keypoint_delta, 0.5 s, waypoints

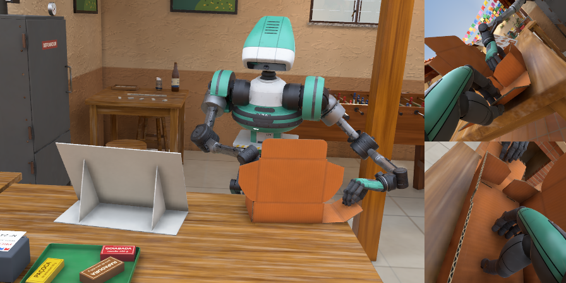R 252 664 1567, 0 100 -1, 98 0 -19, 53, tips 15 12 124, 21 80 125, 4 80 125, -12 81 121, -27 83 109. L 527 644 1595, -58 79 -20, 80 60 5, 2, tips 15 -36 124, 21 -53 125, 4 -53 125, -13 -50 122, -27 -52 109. Base. Camera 1461, 1 26 97, 100 -4 0

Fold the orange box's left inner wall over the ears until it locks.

R497516500517501498487500504t499507500i500501501m499500501r500500500l500499500 L440460496576531503578547503t502480492i499508496m500504498r501504498l500502500 B500500500
